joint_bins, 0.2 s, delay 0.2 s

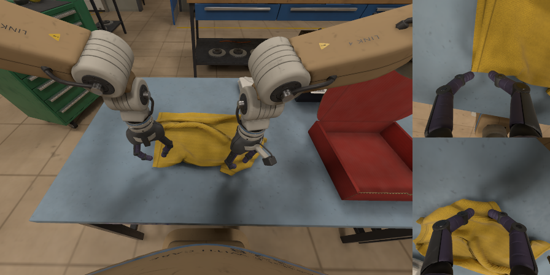R joints 111 8 -109 108 -69 13 71, 341 -104 52, -1 0 -100, -46 89 0, 25, tips 0 -21 146, 0 20 146. L joints 119 14 -122 110 -59 16 -71, 365 158 55, 0 1 -100, 28 -96 -1, 26, tips 0 22 146, 0 -21 147. Torso joints 422. Base. Head 0 52. Camera 105 0 484, 61 0 -79, 0 -100 0

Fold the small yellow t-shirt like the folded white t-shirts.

127 128 128 129 128 125 132 51 128 128 128 128 128 128 127 127 126 128 130 127 110 53 128 128 128 128 128 128 128 128 128 128 128 128
